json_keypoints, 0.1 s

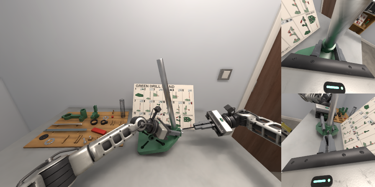R 487 -318 126, 13 95 -28, 91 -1 40, 4. L 502 -215 94, 15 -91 -39, -98 -20 9, 38. Base. Head -5 21. Camera 134 -8 447, 93 -8 -36, -8 -100 0
{"right": {"points": [471.2, -432.2, 159.0, 475.7, -317.8, 121.0, 498.1, -318.0, 130.9]}, "left": {"points": [483.7, -105.8, 141.0, 473.7, -220.6, 96.7, 529.9, -209.0, 91.4]}, "base": [0.0, 0.0, 0.000], "head": [-0.083, 0.366]}

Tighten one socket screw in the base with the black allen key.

{"right": {"points": [469.8, -431.7, 158.4, 478.3, -318.5, 117.9, 491.7, -316.0, 133.1]}, "left": {"points": [482.7, -105.1, 142.1, 491.1, -216.7, 97.6, 511.3, -212.5, 95.7]}, "head": [-0.082, 0.365]}
